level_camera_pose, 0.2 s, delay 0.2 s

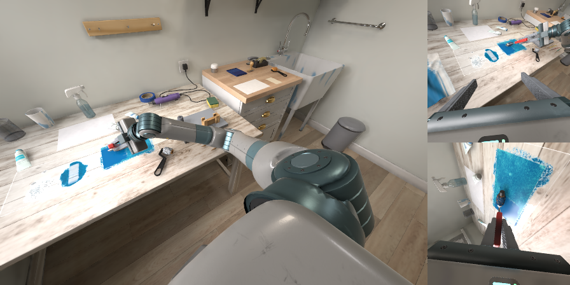R -418 454 417, -80 58 18, 39 71 -59, 17. L -610 365 41, 15 63 76, 95 -30 6, 128. Base. Camera 549, 0 72 69, 100 0 0
R396613354420558518539571441017 L347591260515563576595470506128 B500500500

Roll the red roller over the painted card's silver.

R406614339421558517539571441000 L348591260515563576595470506128
